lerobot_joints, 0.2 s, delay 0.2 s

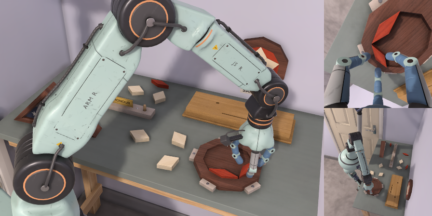R joints 34 23 100 7 49 -68, 398 -273 928, 0 0 -100, 87 49 0, 42, tips 0 -29 147, 25 15 147, -25 15 146. Torso joints 235. Base. Camera -283 -524 1621, 62 51 -59, 64 -77 1
{"j1.pos": 33.8, "j2.pos": 23.0, "j3.pos": 100.4, "j4.pos": 7.3, "j5.pos": 48.6, "j6.pos": -67.6, "grip.pos": 30, "thumb_x.pos": 0.0, "thumb_y.pos": -28.8, "thumb_z.pos": 147.0, "index_x.pos": 25.2, "index_y.pos": 14.7, "index_z.pos": 146.6, "middle_x.pos": -25.0, "middle_y.pos": 14.5, "middle_z.pos": 146.4, "t1.pos": 235.3, "forward.pos": 0.0, "left.pos": 0.0, "turn_left.pos": 0.0}

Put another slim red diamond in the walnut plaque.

{"j1.pos": 27.6, "j2.pos": 12.4, "j3.pos": 110.7, "j4.pos": 7.3, "j5.pos": 39.9, "j6.pos": -61.4, "grip.pos": 31, "thumb_x.pos": 0.0, "thumb_y.pos": -29.5, "thumb_z.pos": 146.9, "index_x.pos": 26.1, "index_y.pos": 15.1, "index_z.pos": 146.6, "middle_x.pos": -25.8, "middle_y.pos": 14.9, "middle_z.pos": 146.4, "t1.pos": 235.3, "forward.pos": -0.2, "left.pos": -0.1, "turn_left.pos": 0.0}
